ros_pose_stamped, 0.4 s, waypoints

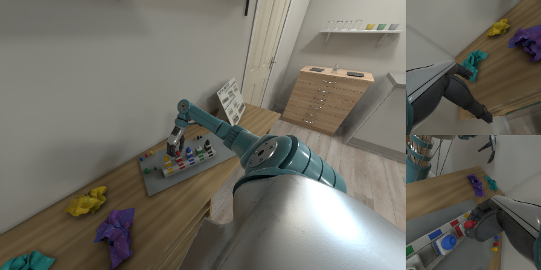R 458 -425 889, 0 0 -100, 12 99 0, 18, tips 15 32 123, 24 64 125, 7 65 124. L 374 179 914, -6 0 -100, -100 0 6, 96, tips 15 12 123, 21 -106 124, 4 -106 125. Base. Head -60 38. Camera 114 -75 1370, 39 -68 -61, -87 -50 0
right_pose: {position: {x: 0.4580, y: -0.4254, z: 0.8894}, orientation: {x: 0.059, y: 0.998, z: -0.001, w: 0.001}}
right_gripper: {position: 0.0180}
right_thumb: {thumb_x: 0.0148, thumb_y: 0.0317, thumb_z: 0.1232}
right_index: {index_x: 0.0240, index_y: 0.0643, index_z: 0.1249}
right_middle: {middle_x: 0.0067, middle_y: 0.0649, middle_z: 0.1243}
left_pose: {position: {x: 0.3738, y: 0.1791, z: 0.9139}, orientation: {x: 0.707, y: -0.707, z: -0.022, w: 0.022}}
left_gripper: {position: 0.0960}
left_thumb: {thumb_x: 0.0151, thumb_y: 0.0120, thumb_z: 0.1231}
left_index: {index_x: 0.0212, index_y: -0.1057, index_z: 0.1242}
left_middle: {middle_x: 0.0041, middle_y: -0.1062, middle_z: 0.1253}
base: {forward: 0.0000, left: 0.0000, turn_left: 0.000}
head: {pan: -1.048, tilt: 0.662}

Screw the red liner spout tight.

right_pose: {position: {x: 0.4568, y: -0.4246, z: 0.8889}, orientation: {x: 0.450, y: 0.893, z: -0.002, w: 0.000}}
right_gripper: {position: 0.0031}
right_thumb: {thumb_x: 0.0165, thumb_y: 0.0457, thumb_z: 0.1186}
right_index: {index_x: 0.0229, index_y: 0.0553, index_z: 0.1228}
right_middle: {middle_x: 0.0055, middle_y: 0.0579, middle_z: 0.1223}
left_pose: {position: {x: 0.3738, y: 0.1788, z: 0.9141}, orientation: {x: 0.707, y: -0.707, z: -0.022, w: 0.021}}
base: {forward: -0.0001, left: -0.0002, turn_left: 0.000}
